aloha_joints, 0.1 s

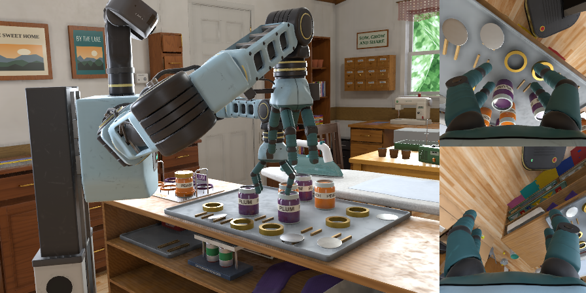R joints 129 76 -98 115 -68 113 132, 368 -331 315, 0 0 -100, 0 100 0, 112, tips 19 -66 131, 19 66 131, -19 66 131, -19 -66 131. L joints 94 32 -92 101 94 -90 46, 451 85 143, -1 1 -100, -92 40 2, 65, tips 18 41 131, 19 -41 131, -19 -40 131, -19 41 131. Torso joints 701. Base. Camera 112 -1116 445, 15 98 -14, 99 -16 -4
[1.645, 0.563, -1.613, 1.771, 1.640, -1.568, 0.798, 0.58, 0.018, 0.041, 0.131, 0.019, -0.041, 0.131, -0.019, -0.040, 0.131, -0.019, 0.041, 0.131, 2.255, 1.331, -1.703, 1.999, -1.186, 1.979, 2.308, 1.00, 0.019, -0.066, 0.131, 0.019, 0.066, 0.131, -0.019, 0.066, 0.131, -0.019, -0.066, 0.131, 0.701, 0.000, 0.000, 0.000]

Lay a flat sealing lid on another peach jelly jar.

[1.566, 0.325, -1.646, 1.537, 1.564, -1.496, 0.542, 0.58, 0.018, 0.041, 0.131, 0.019, -0.040, 0.131, -0.019, -0.041, 0.131, -0.019, 0.041, 0.131, 2.256, 1.331, -1.702, 1.997, -1.183, 1.981, 2.308, 1.00, 0.019, -0.066, 0.131, 0.019, 0.066, 0.131, -0.019, 0.066, 0.131, -0.019, -0.066, 0.131, 0.701, 0.000, 0.000, 0.000]
